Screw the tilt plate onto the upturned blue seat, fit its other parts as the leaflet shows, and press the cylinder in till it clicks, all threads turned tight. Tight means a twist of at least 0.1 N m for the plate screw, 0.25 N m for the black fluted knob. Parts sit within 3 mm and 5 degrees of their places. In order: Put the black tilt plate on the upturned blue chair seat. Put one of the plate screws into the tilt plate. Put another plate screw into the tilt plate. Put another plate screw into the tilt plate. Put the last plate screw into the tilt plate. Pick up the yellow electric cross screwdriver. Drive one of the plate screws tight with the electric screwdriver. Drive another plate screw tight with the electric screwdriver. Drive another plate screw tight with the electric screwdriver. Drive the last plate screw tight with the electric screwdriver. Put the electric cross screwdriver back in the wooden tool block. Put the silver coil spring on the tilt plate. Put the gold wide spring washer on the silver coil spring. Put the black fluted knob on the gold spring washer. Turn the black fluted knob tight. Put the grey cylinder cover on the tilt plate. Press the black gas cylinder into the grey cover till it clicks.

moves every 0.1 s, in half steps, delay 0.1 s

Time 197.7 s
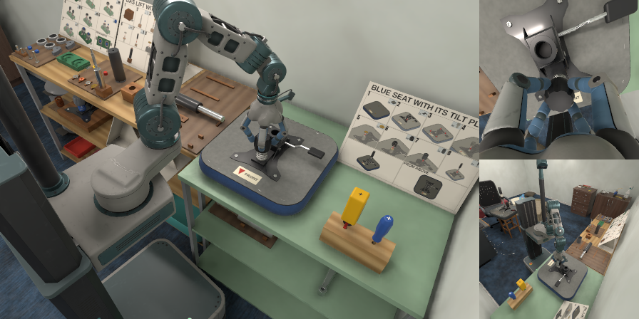C546 R525691455500600500473500404049t500467657i534500657m500535657r466500657e469584437

R500498500500514500500t500497500i503500500m500503500r497500500
R500498500500464500500t500495500i504500500m500505500r495500500
R500498500500420500500
R500500500500394500500m500502500
R500500500500382500500t500498500
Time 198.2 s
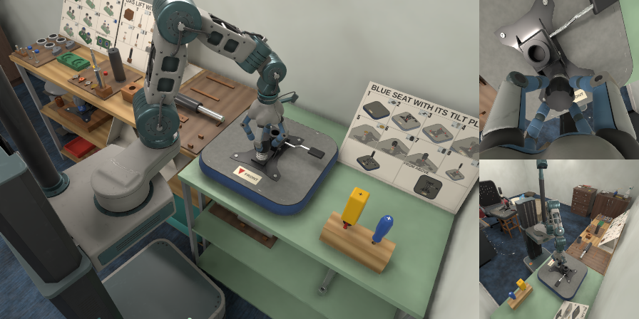C546 R525690455500600500475500403059t500461657i539500657m500540657r461500658e469584437

R499500498500380500500i501500500r499500500
R499500498500380500500
R500500500501380502500i501500500
R500500500501380502500
R502500499500382500500
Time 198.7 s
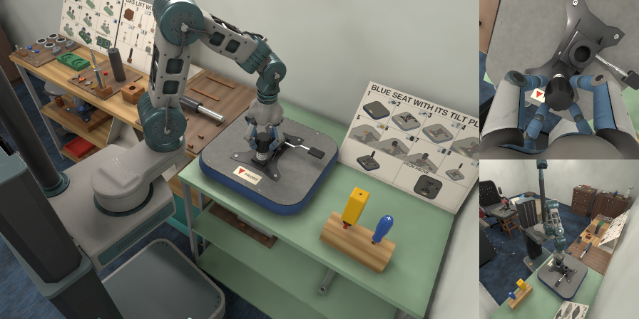C546 R525690455500600500574500433062t500460657i540500657m500540657r460500658e471583434

R500500500500382500500
R500500500501380502500
R500500500501380502500
R500500500500382500500
R500500500500382500500
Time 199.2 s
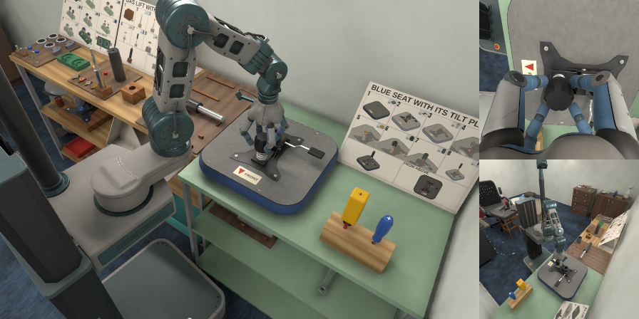C546 R525690455500600500593500536062t500460657i540500657m500540657r460500658e473582430

R500500500500380500500
R499500498500380500500
R499500498500382500500
R500500500500382500500
R501500502501380502500
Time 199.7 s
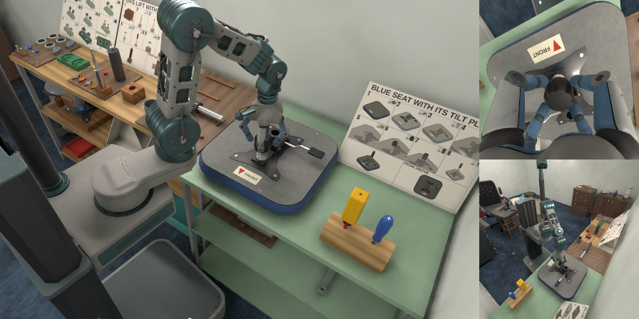C546 R525691455500600500512500599062t500460657i540500657m500540657r460500658e475582425

R500498500501380502500
R500498500500380500500
R500500500500382500500
R500502500500386500500t500505500i495500500m500495500r505500500
R500500500500406500500
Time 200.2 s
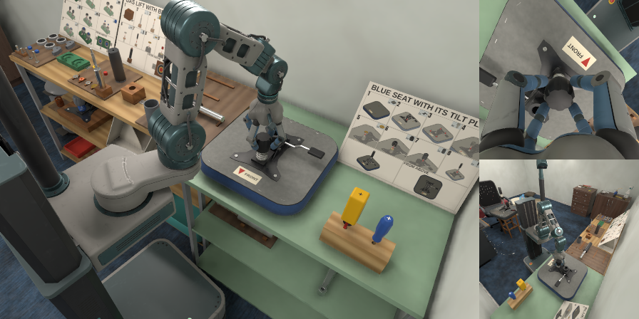C546 R525690455500600500417500556062t500460657i540500657m500540657r460500658e478582420

R500498500500432500500t500505500m500495500r505500500
R500500500500464500500t500505500i495500500m500499500r505500500
Rt500501500i499500500m500499500r501500500
R500500500t500505498i491500497m500490497r509500497
Rt500511496i483500493m500481493r518500493
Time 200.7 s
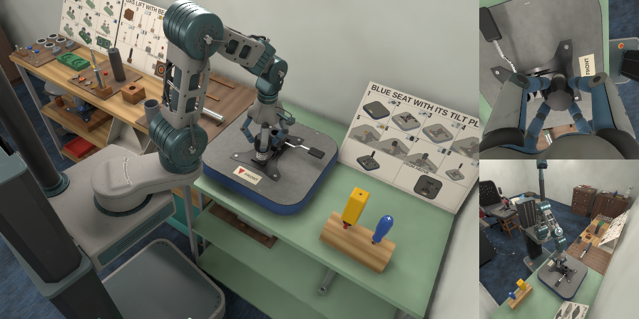C546 R525690455500600500400500506053t500465658i536500658m500537658r464500658e480583419

Rt500515494i476500490m500475490r524500490
R500500500500512500500i478500491m500477491
R500498500500534500500
R500498500500564500500
R500498500500592500500
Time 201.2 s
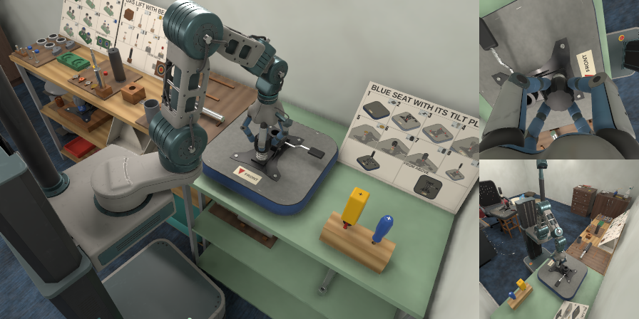C546 R525691455500600500403500523049t500466657i534500657m500535657r466500657e480583419

R500498500499608498500e485498519
R500498500499614498500
R500498500500614500500
R500498500500614500500
R501498502499614498500
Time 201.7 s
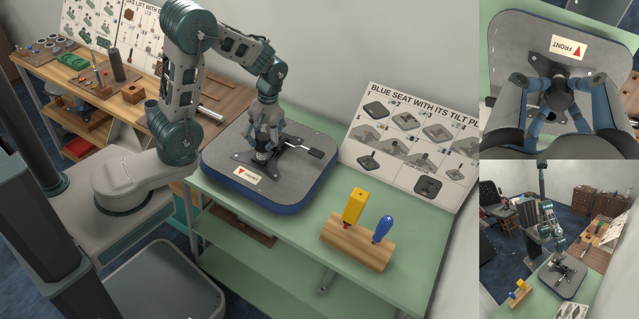C546 R525691455500600500456500590049t500466657i534500657m500535657r466500657e477582423

R501498502499614498500
R501498502500614500500
R501498502500616500500
R501498502498602501500
R501498502498580501500
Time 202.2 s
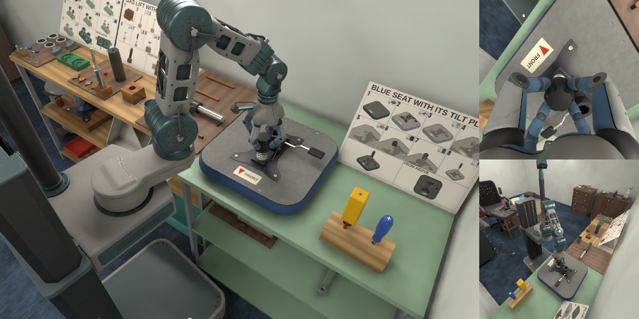C546 R525691455500600500564500577049t500466657i534500657m500534657r466500657e474582427

R500498500500562500500
R500498500499558498500
R500498500500558500500
R501498502500558500500
R501498502498556501500
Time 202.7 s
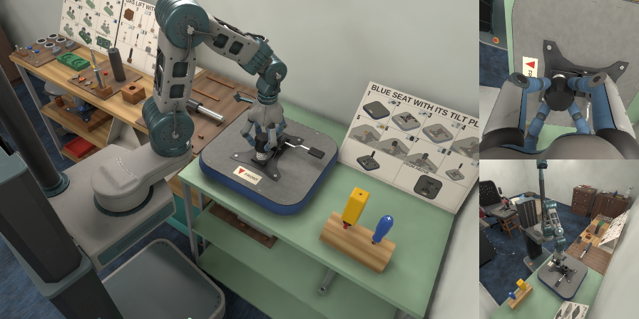C546 R525691455500600500594500534049t500466657i534500657m500534657r466500657e473582430

R501498502498556501500
R500498500500550500500
R500498500500536500500
R500498500500526500500
R500500500500492500500
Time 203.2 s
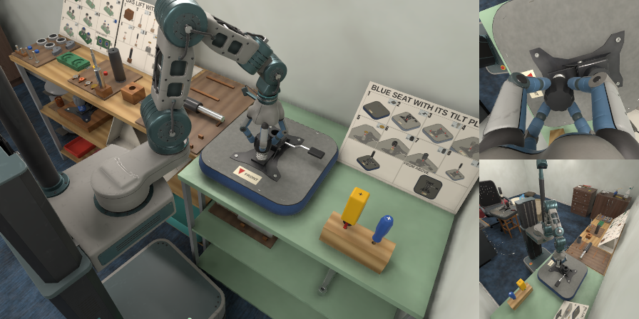C546 R525691455500600500599500490049t500466657i534500657m500535657r466500657e472583431

hold
hold
hold
hold
Rt500507498i488500496m500487496r513500496
Rt500501500i499500500m500499500r501500500
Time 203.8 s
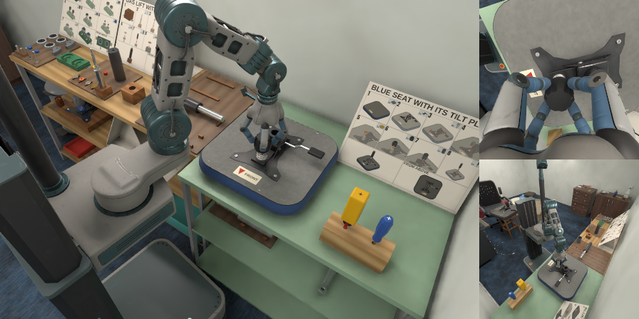C546 R525691455500600500600500494051t500466657i535500657m500535657r465500657e472583431

Rt500498500i502500500m500502500r498500500
Rt500496500i504500500m500504500r496500500
Rt500494500i506500500m500506500r493500500
Rt500493500i507500500m500506500r493500500
Rt500496500i504500500m500504500r496500500
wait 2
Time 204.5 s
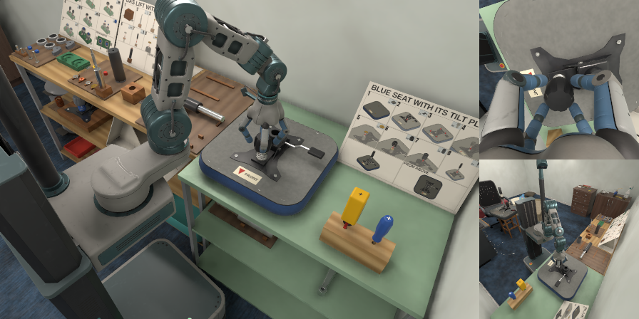C546 R525691455500600500600500495066t500458657i542500657m500542657r457500658e472583431

hold
R500468500
R498436501
R491410505500498500500
R480404515500496500500t500499500i501500500r499500500
R446424536500492500500
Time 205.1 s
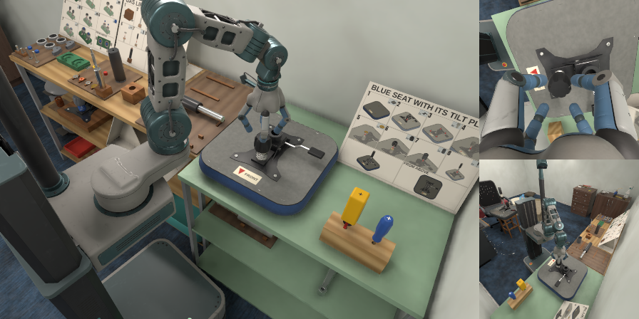C546 R524677455501600501600499496066t500458657i542500657m500543657r457500658e466581429

R413454555499488503500
R393482567499486503500
R390500570499486503500
R390510569500486500500
R391516568500488500500
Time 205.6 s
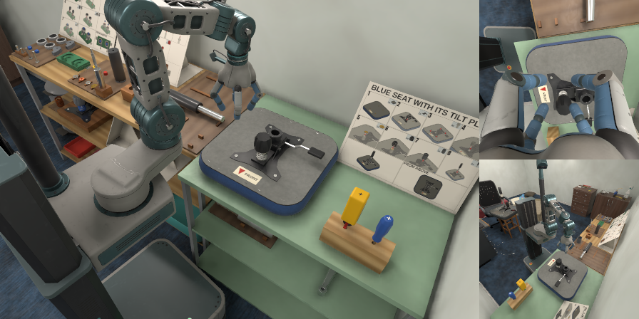C546 R500669471500600500600500507067t500457657i543500657m500543657r457500658e448581428

R391522568501488502500
R394524569501486502500
R393526567501486502500
R393528567500486500500
R393530567500488500500
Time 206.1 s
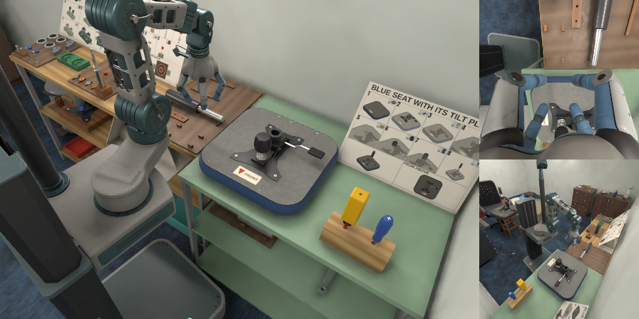C546 R471675489500600500598500518067t500457657i543500657m500543657r457500658e438581432

R393530567501488502500
R393532567503486501500
R395534567503486501500
R398534564503488501500
R404532562501488502500
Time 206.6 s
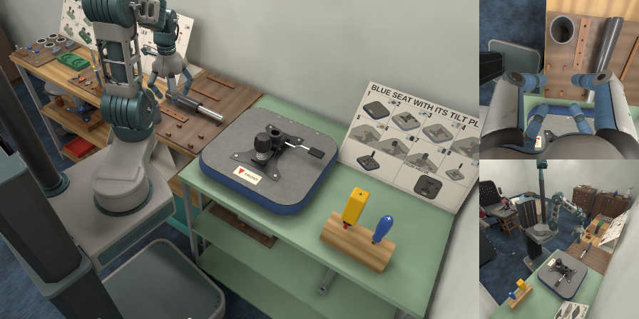C546 R443684507500600499596500529067t500457657i543500657m500543657r457500658e432581445

R414528554500488500500
R425526549502490499500
R439522540503492501500
R453518532503494501500
R474510519
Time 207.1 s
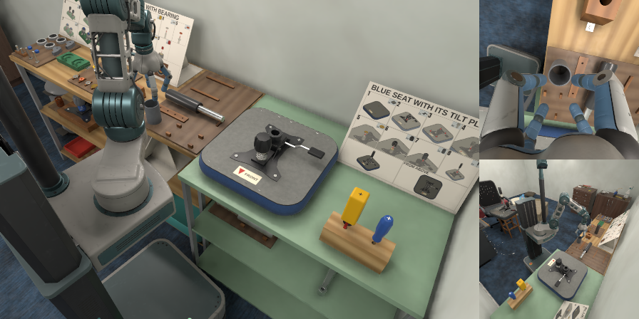C546 R423691519500600499593501538067t500457657i543500657m500543657r457500658e424585460

R489504506
hold
hold
hold
R501526497
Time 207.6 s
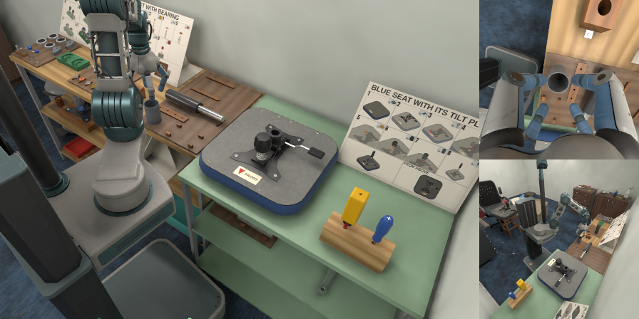C546 R421692521500600500592500539067t500457657i543500657m500543657r457500658e422586462

R501552496
R499566496500498500500
R499564498
R499554498
R500542500
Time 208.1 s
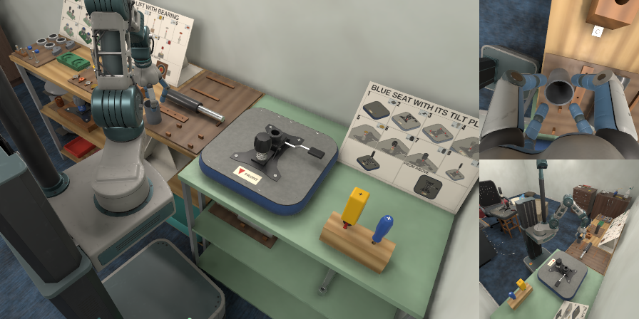C546 R420706520500600499592500539067t500457657i543500657m500543657r457500658e422589469

R500522500
hold
hold
R500500500t500504500i496500500m500495500r505500500
hold
Rt500504500i496500500m500495500r505500500
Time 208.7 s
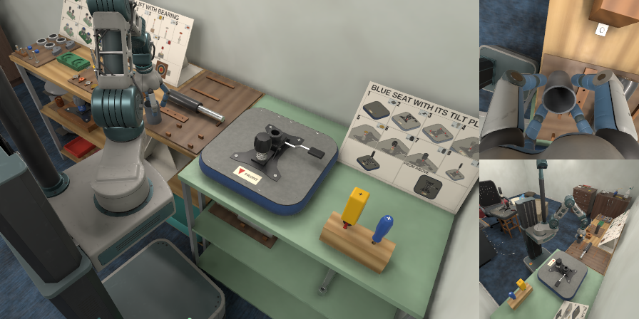C546 R420710520500600500592500539066t500457657i543500657m500542657r457500658e422591472

Rt500504500i496500500m500495500r505500500
Rt500504500i496500500m500495500r505500500
Rt500504500i496500500m500495500r505500500
Rt500501500i499500500m500498499r502500499
Rt500504498i494500498m500492497r508500497
Rt500508497i488500496m500486495r514500495
Rt500510497i485500495m500483494r516500494
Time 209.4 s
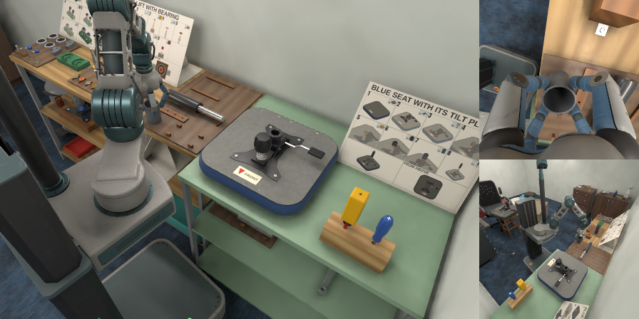C546 R420710520500600500592500539055t500463657i537500657m500536658r464500658e422591472

hold
hold
R504472499r515500495
R509446495500502500500
R533430485500506500500
R559430475498508501500
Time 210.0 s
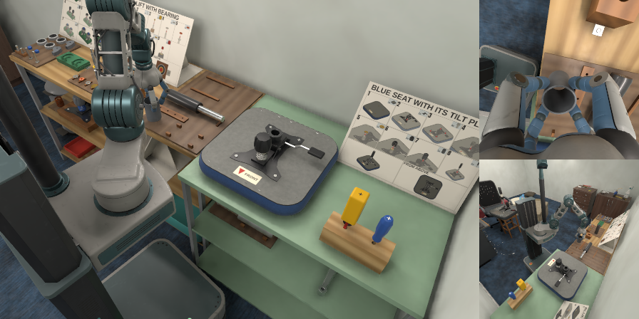C546 R421704520500600500592500539053t500463657i536500657m500535657r465500657e423589468

R588436466498508501500
R604446457498508501500
R613456452498508501500
R615464453499508498500
R617470452499510498500
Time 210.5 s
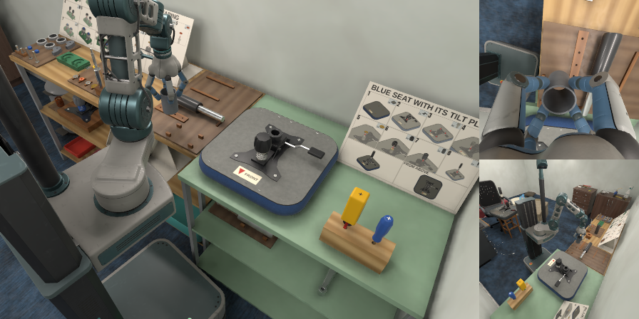C546 R444689511499600500595501532053t500463657i536500657m500535657r465500657e433583453

R616474450498510501500
R619476452498508501500
R619480452500508500500
R619482452499510498500
R618484450497510499500
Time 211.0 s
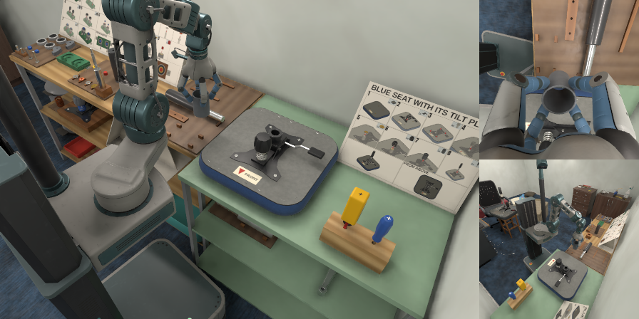C546 R472682499499600500597501526053t500463657i536500657m500535657r465500657e444581443

R619486452498508501500
R619488452500508500500
R619488452499510498500
R616490450499510498500
R609494455500508500500
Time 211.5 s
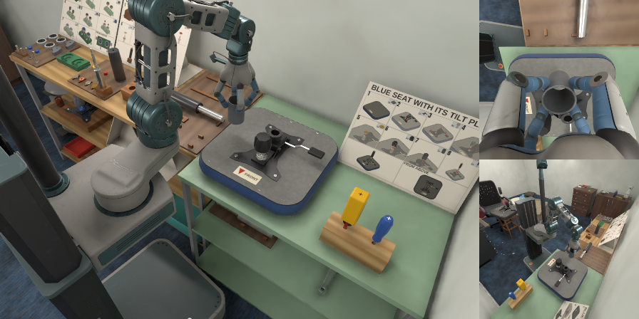C546 R506678485499600500599501517053t500463657i536500657m500535657r465500657e459582440

R600496458500508500500
R585498465499506498500
R573500471501506497500
R558502477
R545504482500504500500
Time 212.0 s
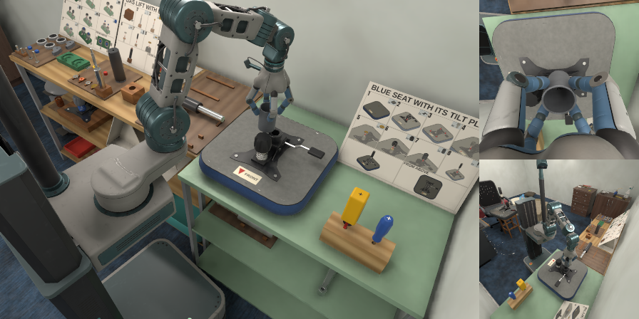C546 R531677475499600500599501510053t500463657i536500657m500535657r465500657e475585439

R524502490
hold
hold
R498500501499500498500
hold
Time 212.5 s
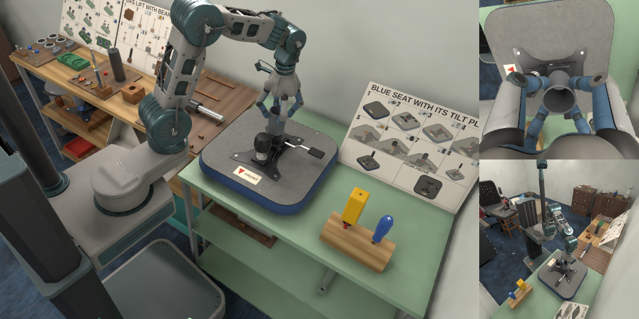C546 R537678472499600500600501509053t500463657i536500657m500535657r465500657e480586439

R500500500
R500504500
R500514500
R500524500
R499532498
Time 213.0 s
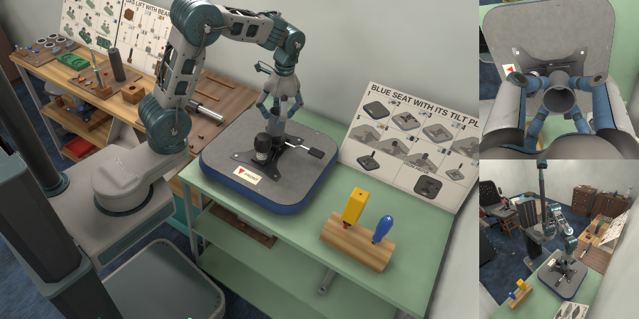C546 R537679472500600500600500509053t500463657i536500657m500535657r465500657e480586439

R500534500
R500528500
R500518500t500505499i493500498m500492498r507500498
Rt500501500i501500500m500501500r499500500
Rt500498500i502500500m500502500r498500500
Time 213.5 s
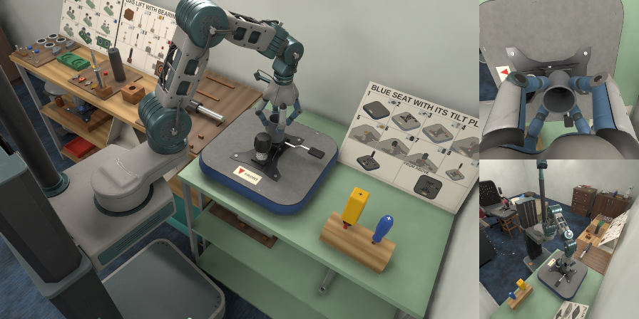C546 R537687472500600499600500509053t500463657i537500657m500535657r464500657e482588441

Rt500496500i504500500m500504500r496500500
Rt500494500i506500500m500507500r493500500
Rt500494500
Rt500497500r496500500
hold
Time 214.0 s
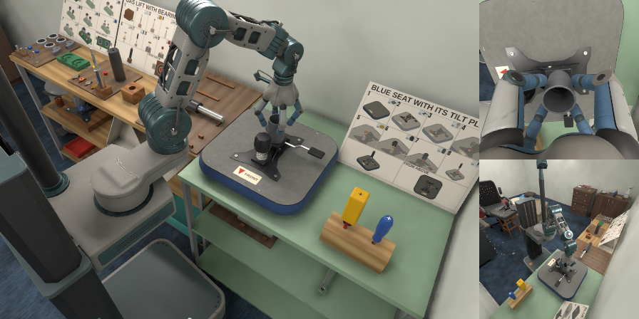C546 R537687472500600500600500509068t500456657i543500657m500543658r457500657e482588441

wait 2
R500470500
R498438501
R493418504500494500500
R483418514500486500500t500494500i506500500m500506500r493500500
R464446532501474502500t500486500i514500500m500514500r485500500
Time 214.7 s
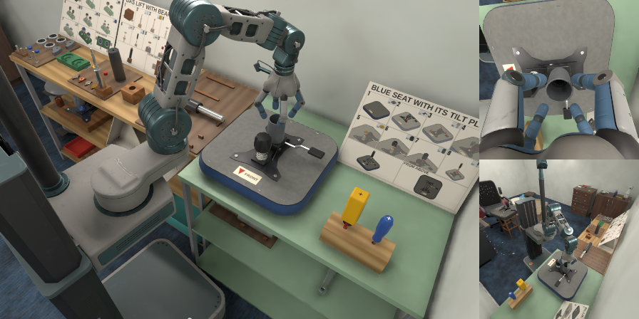C546 R537676472500600500600500510069t500456657i544500657m500544658r456500657e478586438

R442478550501466502500
R432502557500462500500r491500500
R430512558500462500500
R431516555500464500500
R433520555500464500500
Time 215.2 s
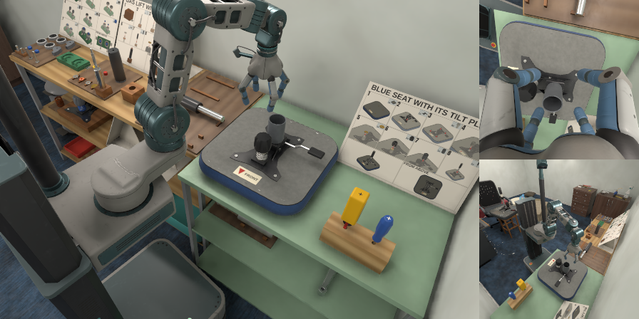C546 R523670484500600500592500538096t500442657i557500657m500557658r442500658e469584440

R433522555500462500500
R433524555501462502500
R433526555501462502500
R435526554500464500500
R435526554500464500500
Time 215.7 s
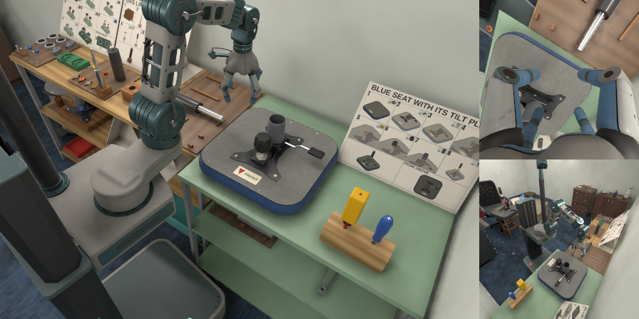C546 R505676499500600500574500567096t500442657i557500657m500558658r442500658e463584447

R433528555500462500500
R435528554500462500500
R435530554501462502500
R435530554501464502500
R435530554502464499500
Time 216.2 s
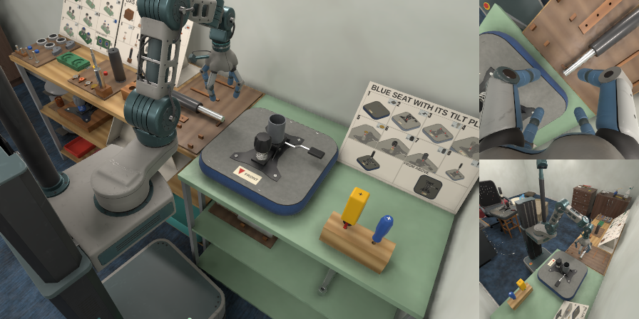C546 R488683513500600499547501588096t500442657i557500657m500558658r442500658e459586456

R435530554502462499500
R437530552500462500500
R437532553501464502500
R435532554503464501500
R437532552502464499500
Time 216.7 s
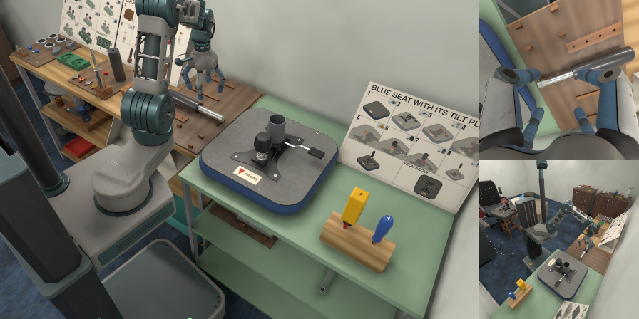C546 R471692528500600499515501599096t500442657i557500657m500558658r442500658e454591468

R440530548502466499500
R447528544500470500500
R459522536500474500500
R475514521
R492504507503496501500
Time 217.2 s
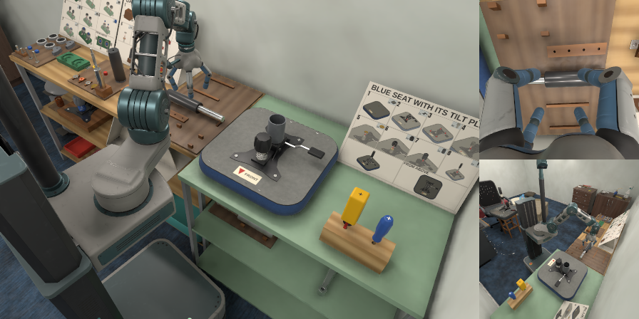C546 R457699539500600499487501599096t500442657i557500657m500558658r442500658e447598479

hold
hold
R500500500500500500500
R500518500
R501548497
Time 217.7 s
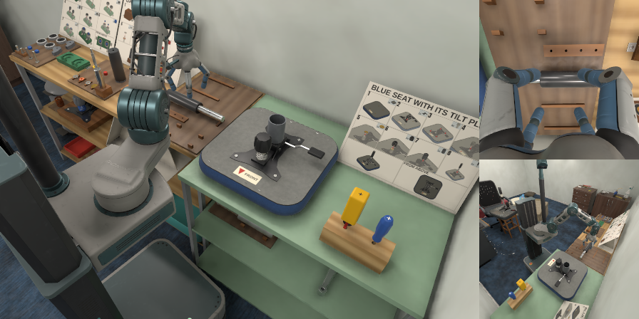C546 R455700541500600500483500599096t500442657i557500657m500558658r442500658e447598479

R501572497500498500500
R502578499
R500568500
R500556500
R500536500
